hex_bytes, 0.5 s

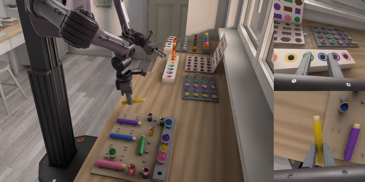R -34 613 982, 15 98 11, 4 10 -99, 15. L 166 591 1484, 77 35 -53, -49 -21 -85, 35. Base. Camera 692, 0 50 87, 100 0 0

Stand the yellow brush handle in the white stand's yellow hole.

88663C74390AA48474FFF76CE0492242181163CAF4800800800
